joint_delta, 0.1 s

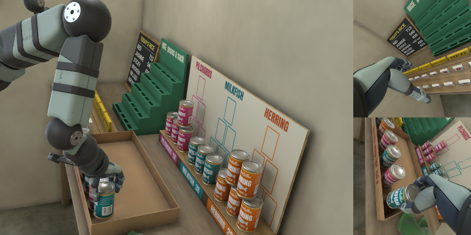R joints 148 49 -81 127 -61 -2 -93, 214 -464 115, 0 0 -100, 99 17 0, 46, tips 13 10 105, 17 68 105, 3 68 105, -10 63 102. L joints 144 29 42 110 48 -2 -15, 539 175 307, 0 0 -100, -100 0 0, 81, tips 13 10 103, 18 -89 104, 3 -89 105, -11 -90 102. Torso joints 778. Base. Camera -260 -990 669, 75 52 -42, 61 -79 11

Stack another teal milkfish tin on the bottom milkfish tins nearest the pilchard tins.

R518386463518472424556485t501523496i499485498m500491499r500499500 B500500500
